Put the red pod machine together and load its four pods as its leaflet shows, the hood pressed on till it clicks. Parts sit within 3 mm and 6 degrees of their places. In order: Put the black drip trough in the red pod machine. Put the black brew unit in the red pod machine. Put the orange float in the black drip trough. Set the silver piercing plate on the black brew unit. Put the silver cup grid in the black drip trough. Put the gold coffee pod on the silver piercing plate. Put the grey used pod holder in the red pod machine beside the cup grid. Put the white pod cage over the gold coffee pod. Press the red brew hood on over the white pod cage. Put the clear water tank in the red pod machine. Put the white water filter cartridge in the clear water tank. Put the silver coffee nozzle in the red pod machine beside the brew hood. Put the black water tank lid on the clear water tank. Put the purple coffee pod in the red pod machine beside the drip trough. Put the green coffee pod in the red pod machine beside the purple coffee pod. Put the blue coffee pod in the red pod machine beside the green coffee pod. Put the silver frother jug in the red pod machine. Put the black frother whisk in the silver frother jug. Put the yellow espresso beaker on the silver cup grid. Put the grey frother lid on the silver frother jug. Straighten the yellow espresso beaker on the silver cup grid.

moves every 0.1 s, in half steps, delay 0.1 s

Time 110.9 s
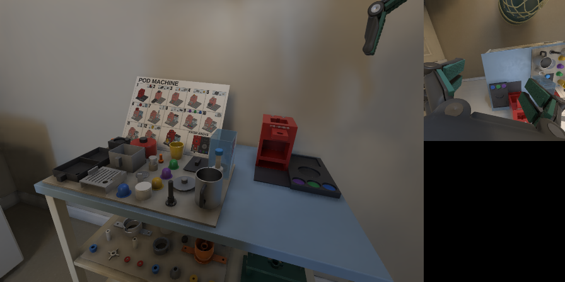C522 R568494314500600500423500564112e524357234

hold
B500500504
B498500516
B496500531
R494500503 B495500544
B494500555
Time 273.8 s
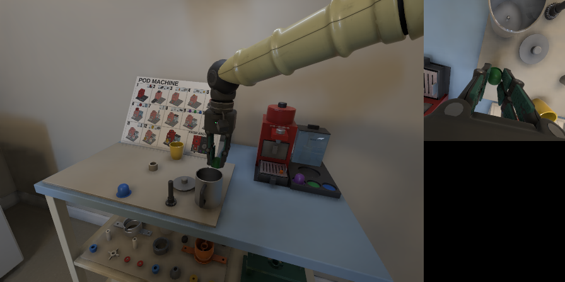C522 R512566376500600501403500526024e575467284

R600490473e552506439
R601490474e550508438
R602492476e546512441
R603490479e541510443
R602490481e536510447
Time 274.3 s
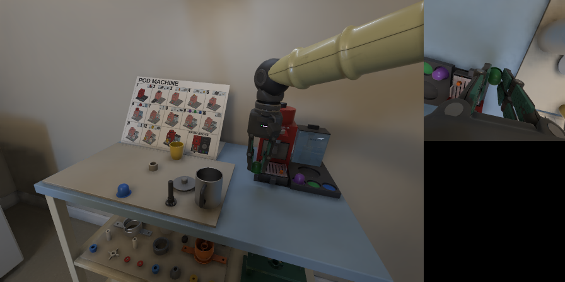C522 R540564369500600501403499526024e589470267

R602492485e532510451
R603496491e528516458
R603500500e522518469
R601504508e515518481
R589512517e507516495
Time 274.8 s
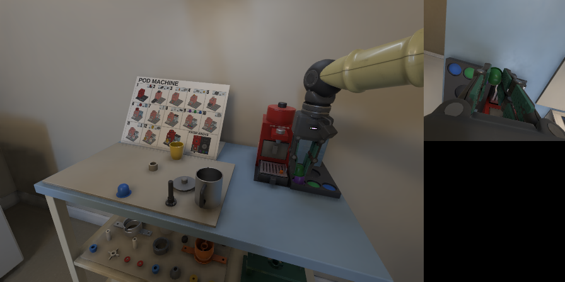C522 R569563367500600501403499526024e598474254

R572520523e501518510
R546532521
R522540514
R505524507
R499506502
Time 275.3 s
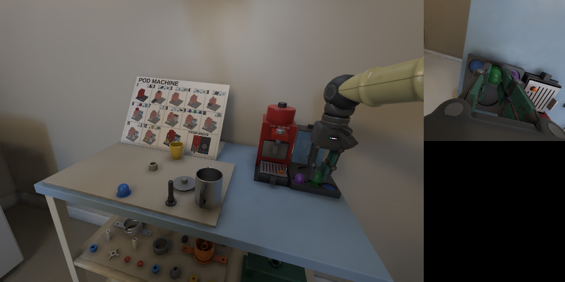C522 R584571372500600500403500526024e599479256

hold
hold
hold
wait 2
R496498500
hold
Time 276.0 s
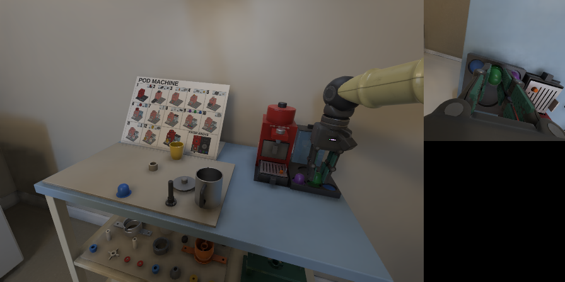C522 R584571372500600501403500526024e599479256

hold
hold
R500506500497498501500
R500512500493498501500
R499514502495500502500
R497512501
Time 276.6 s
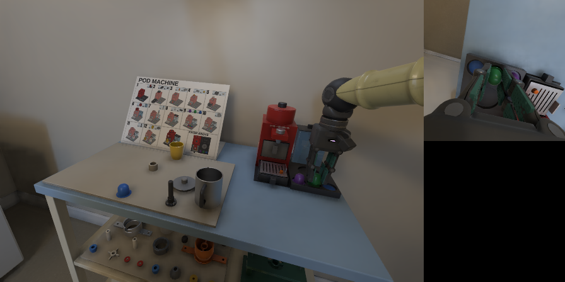C522 R584572372500600498403500525024e598480258

R499506497
hold
hold
hold
R497502501
R497504501500500500510
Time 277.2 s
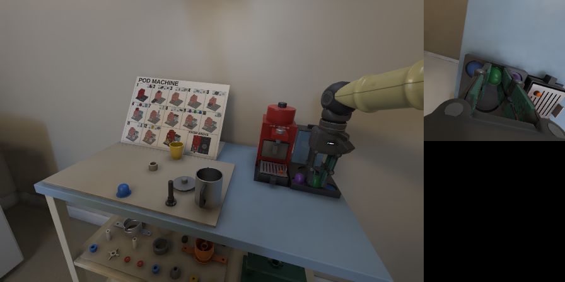C522 R584574372499600498403500525024e598480259

R500504500500500500506
hold
hold
hold
hold
R498478499
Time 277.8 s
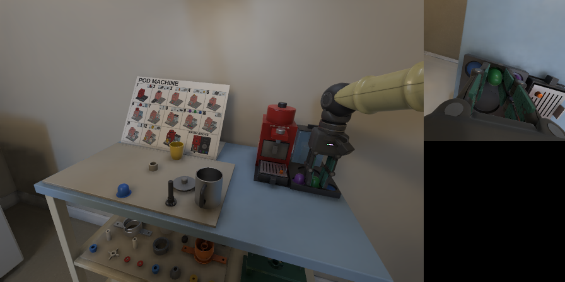C522 R584575372499600498403500525030e598481259

R494458499e501488489
R477452492e501484489
R458458486498500499503e500480488
R433466481e498478492
R411474479500500500500e495474493
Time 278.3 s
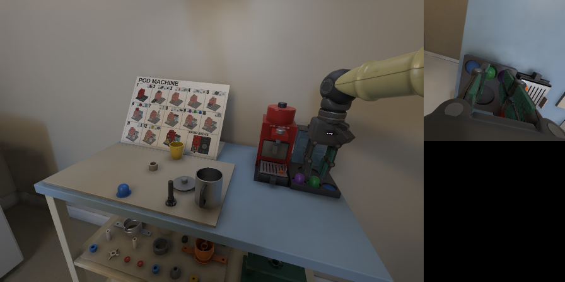C522 R579566370499600498403500525032e598477257

R400478479e491474500
R395480479500500500500e489478508
R394482481e486480513
R395482483499500502503e481476517
R396482486e479476522
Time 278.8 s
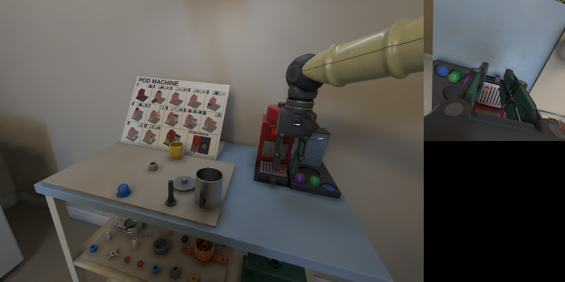C522 R552560364500600498403501525033e595470257

R396482486500500500503e476476528
R396484486e473476528
R395484488e469476531
R395488488e466478536
R393492487501500503500e463478539
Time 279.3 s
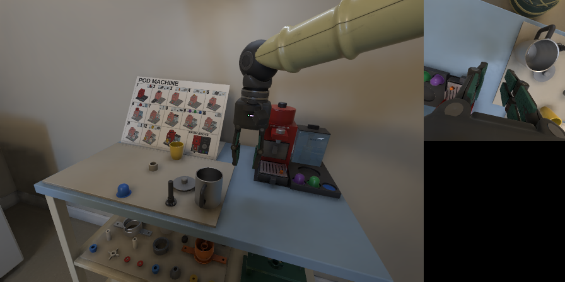C522 R524555360500600499403501525038e588463265

R393498487e459478541
R395500488e454482546
R394502489500500500500e452486549
R394504489e448484549
R397508489e445486550
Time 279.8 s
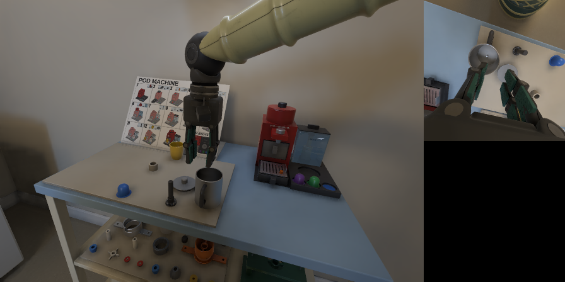C522 R494555357500600499403500525038e575458277

R397516489e442490551
R398524490502500501500e439496553
R400532491e436500554
R402536492e433506555
R406540492e434510553
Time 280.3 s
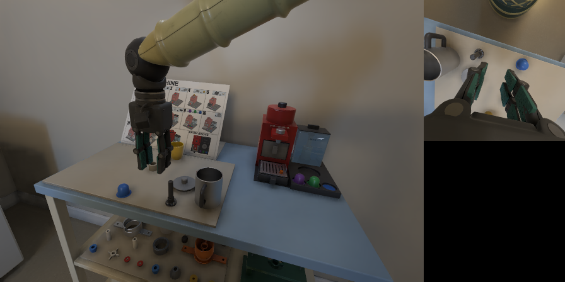C522 R466560354501600500403501525038e558455292

R424538492e445512543
R444532494e458512531
R471518498
hold
hold
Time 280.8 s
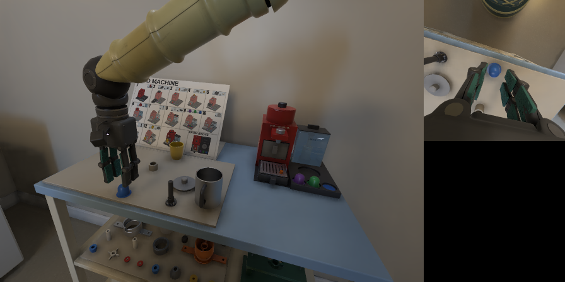C522 R448569352500600500403501525038e543458303

R501500498
hold
hold
R501500498
hold
